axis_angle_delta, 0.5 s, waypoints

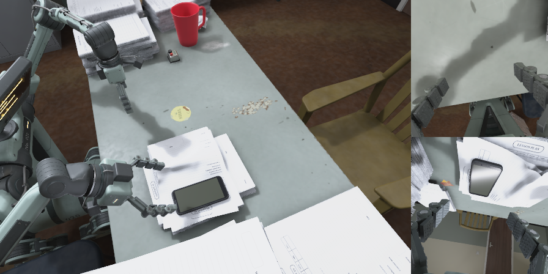R 523 -419 160, 71 -2 -71, 3 100 0, 105. L 480 -23 99, 0 0 -100, 0 -100 0, 116. Camera 545 -694 712, 17 55 -81, 93 -36 -4

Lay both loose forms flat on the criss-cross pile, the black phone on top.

done
